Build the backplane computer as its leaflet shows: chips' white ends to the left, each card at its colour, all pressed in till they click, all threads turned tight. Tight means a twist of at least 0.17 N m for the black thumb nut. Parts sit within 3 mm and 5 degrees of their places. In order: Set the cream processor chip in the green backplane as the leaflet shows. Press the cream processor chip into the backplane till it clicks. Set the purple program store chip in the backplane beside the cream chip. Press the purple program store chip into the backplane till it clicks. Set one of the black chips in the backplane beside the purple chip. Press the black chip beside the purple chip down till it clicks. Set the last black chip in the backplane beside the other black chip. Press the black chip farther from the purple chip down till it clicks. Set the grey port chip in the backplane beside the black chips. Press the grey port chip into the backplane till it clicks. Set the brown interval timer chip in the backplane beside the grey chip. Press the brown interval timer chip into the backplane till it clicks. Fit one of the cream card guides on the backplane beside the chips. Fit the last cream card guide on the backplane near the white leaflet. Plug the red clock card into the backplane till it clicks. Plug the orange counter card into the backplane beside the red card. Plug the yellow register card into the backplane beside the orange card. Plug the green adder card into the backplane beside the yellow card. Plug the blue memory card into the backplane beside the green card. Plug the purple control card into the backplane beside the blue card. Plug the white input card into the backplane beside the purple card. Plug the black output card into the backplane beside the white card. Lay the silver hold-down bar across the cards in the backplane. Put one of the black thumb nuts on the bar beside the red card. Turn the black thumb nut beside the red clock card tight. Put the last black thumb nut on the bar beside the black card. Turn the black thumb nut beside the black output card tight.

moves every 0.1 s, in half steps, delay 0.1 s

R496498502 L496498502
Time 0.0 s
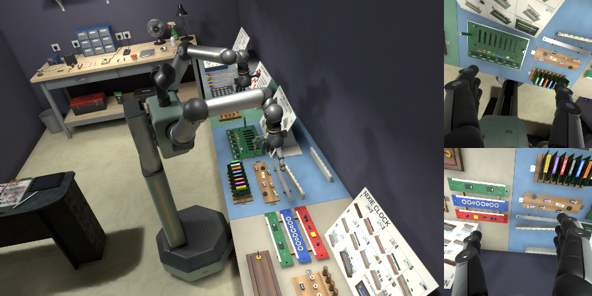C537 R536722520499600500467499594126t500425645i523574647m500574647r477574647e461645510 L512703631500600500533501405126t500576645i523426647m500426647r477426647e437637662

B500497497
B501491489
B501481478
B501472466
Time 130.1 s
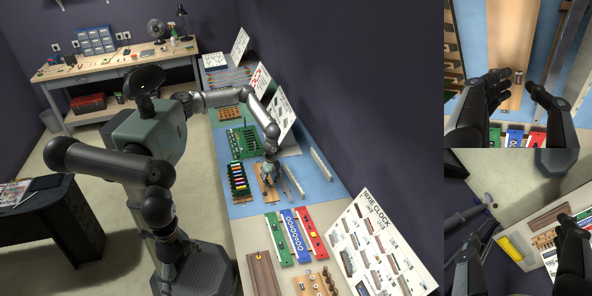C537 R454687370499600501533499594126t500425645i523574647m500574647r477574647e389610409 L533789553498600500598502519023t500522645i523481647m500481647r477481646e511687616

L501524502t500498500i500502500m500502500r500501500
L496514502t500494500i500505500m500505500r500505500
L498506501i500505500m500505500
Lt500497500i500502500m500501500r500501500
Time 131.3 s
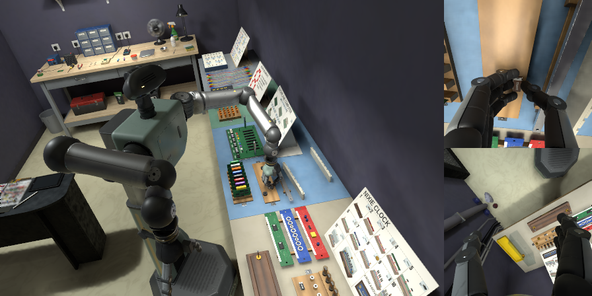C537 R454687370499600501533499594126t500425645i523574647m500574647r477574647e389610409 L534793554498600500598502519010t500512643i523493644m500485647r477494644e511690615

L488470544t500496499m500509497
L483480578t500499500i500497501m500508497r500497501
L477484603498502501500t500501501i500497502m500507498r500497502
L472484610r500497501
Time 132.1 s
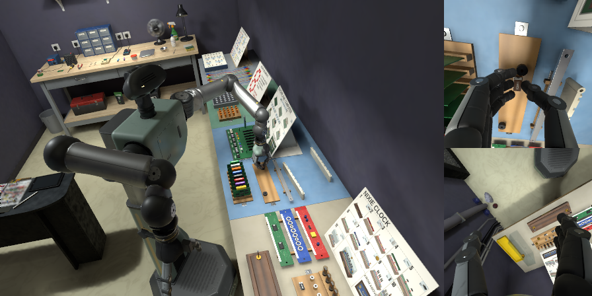C537 R454687370499600501533499594126t500425645i523574647m500574647r477574647e389610409 L523785589498600499599502517011t500514645i523488646m500486647r477489646e491683644

L426484594501502502500t500499500
L418484587501502502500
L412486579m500502499
Re506500499 L411492573500502500500e392478538
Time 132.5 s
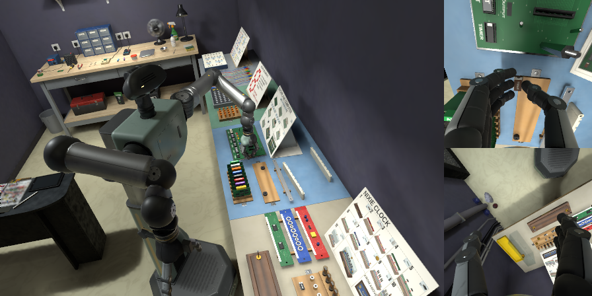C537 R454687370499600501533499594126t500425645i523574647m500574647r477574647e389610409 L506782609497600499599503515012t500515645i523488646m500486647r477488646e469677658

L425512566i500499500e407484528
L443532555501502502500r500499501e440490514
L466542539
L486540521t500499500
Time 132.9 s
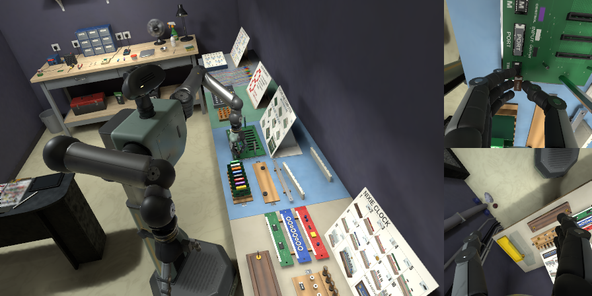C537 R454687370500600501533499594126t500425645i523574647m500574647r477574647e390610409 L492785622497600499599503514012t500515645i523487646m500486647r477487646e449673664

L495524507
hold
hold
hold
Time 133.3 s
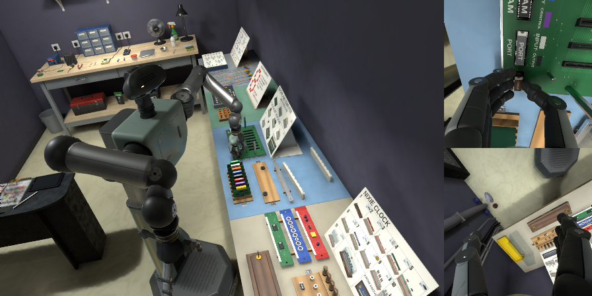C537 R454687370499600501533499594126t500425645i523574647m500574647r477574647e390610409 L491790623496600499599504514012t500515645i523487646m500486647r477487647e450673664

hold
hold
hold
hold
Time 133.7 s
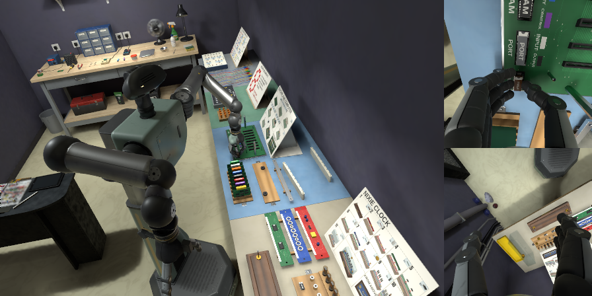C537 R454687370499600501533499594126t500425645i523574647m500574647r477574647e390610409 L491790623496600499599504514012t500515645i523487646m500486647r477487647e450673664

hold
L499500498
hold
hold
L497498499
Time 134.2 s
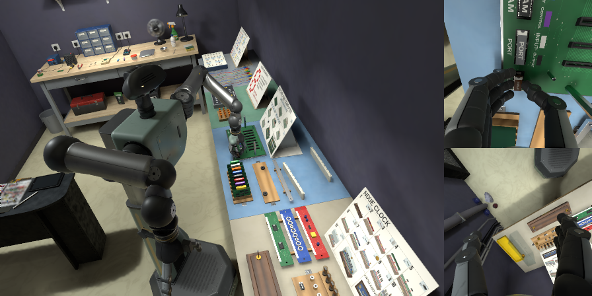C537 R454687370499600501533499594126t500425645i523574647m500574647r477574647e390610409 L491790623496600499599504514012t500515645i523487646m500486647r477487647e450673664

hold
L498498501499500498500
L497502504500500496500
L496504504500500496500
L497506504
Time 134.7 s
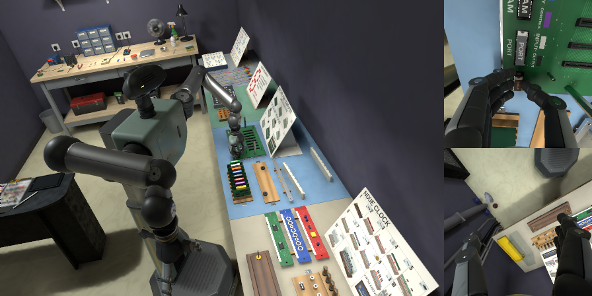C537 R454687370499600501533499594126t500425645i523574647m500574647r477574647e390610409 L491790623498600499599502514012t500515645i523487646m500486647r477487647e449673664

L498506501
L499506498
L497504499
L498502501
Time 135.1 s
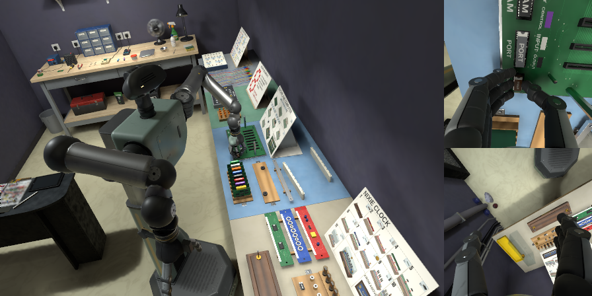C537 R454687370499600501533499594126t500425645i523574647m500574647r477574647e390610409 L491792624499600499599501514012t500515645i523487646m500486647r477487647e449673664

hold
hold
hold
Lt500499499
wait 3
Lm500501500
hold
Lt500501500m500499500
Li500499500r500499500
Lt500502500i500498500m500499500r500498500
Lm500498500
Lt500504500i500496500m500496500r500496500
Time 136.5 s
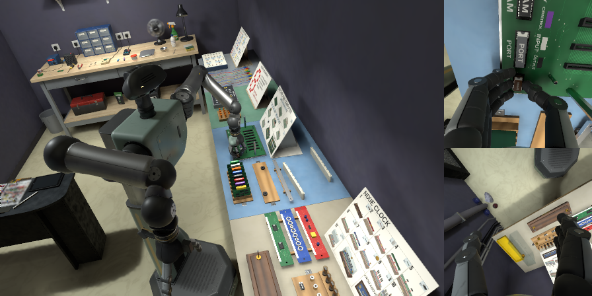C537 R454687370499600501533499594126t500425645i523574647m500574647r477574647e390610409 L491792624499600499599501514014t500517645i523486646m500485647r477486647e449673664

Lt500504500m500496500r500496500
Li500497500r500496500
Li500498501m500499500
L497496499
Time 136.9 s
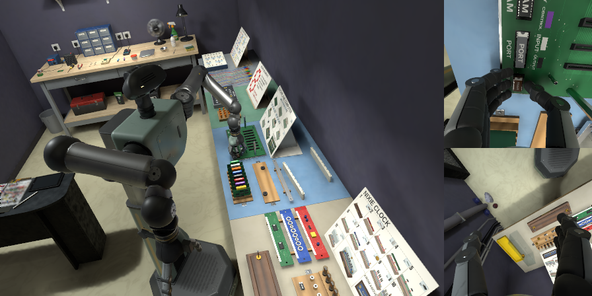C537 R454687370499600501533499594126t500425645i523574647m500574647r477574647e390610409 L491792624499600499599501514022t500520645i523483646m500481647r477482647e449673664

L493484499
L487474500501500497500i500499500
L474482497
L467494496
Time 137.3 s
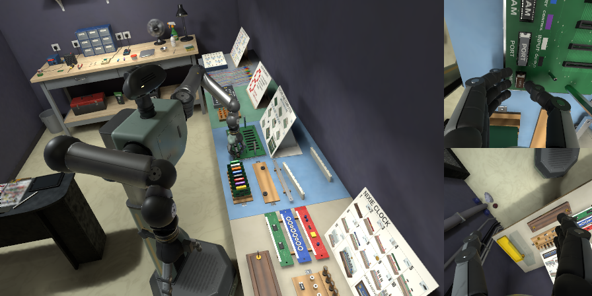C537 R454687370499600501533499594126t500425645i523574647m500574647r477574647e390610409 L489789624500600500599500514022t500521645i523481647m500481647r477481647e447672665

L479500497
hold
L498500501
hold
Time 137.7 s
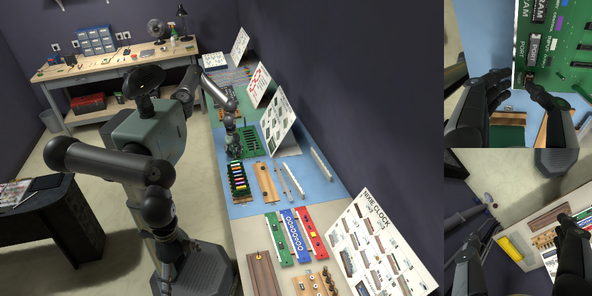C537 R454687370499600501533499594126t500425645i523574647m500574647r477574647e390610409 L485789623500600500599500514022t500521645i523481647m500481647r477481647e444671665

hold
hold
hold
hold
L498508501
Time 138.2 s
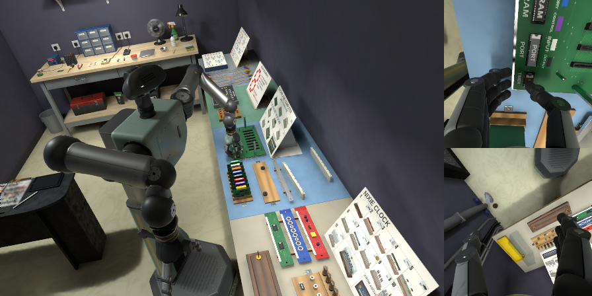C537 R454687370499600501533499594126t500425645i523574647m500574647r477574647e390610409 L485789623500600500599500514022t500521645i523481647m500481647r477481647e444671665

L498516501
L498518501
L496522500
L496528500
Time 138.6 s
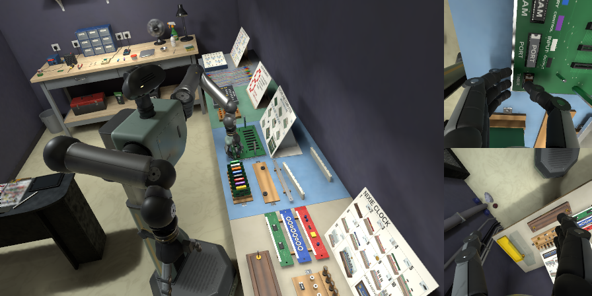C537 R454687370500600501533499594126t500425645i523574647m500574647r477574647e390610409 L486790623501600500599499514020t500519644i523481647m500481647r477481647e445671665

L493532499499502503500t500503502
L491532500t500505504
hold
Lt500507506
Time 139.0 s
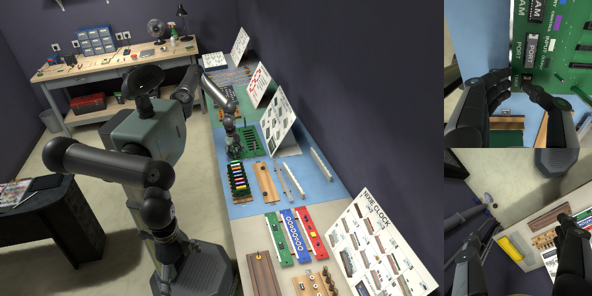C537 R453687369500600501533499594126t500425645i523574647m500574647r477574647e390610408 L487791623504600501599496514018t500517641i523481647m500481647r477481647e445671665

Lt500508507
Lt500509507
Lt500510507
L490528498t500514507i500498500m500498500r500498500e521516498
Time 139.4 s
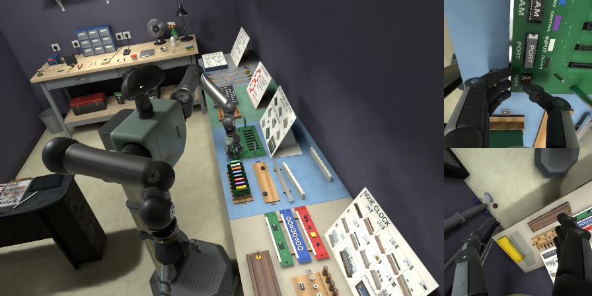C537 R453687369500600501533499594126t500425645i523574647m500574647r477574647e390610408 L486791623504600501599496514018t500516642i523481647m500481647r477481647e444671665

L490510498t500516506i500497500m500497500r500497500
L494492496498498510500t500516506
L520484481497482508500t500514504
L546478462497462508500t500507501
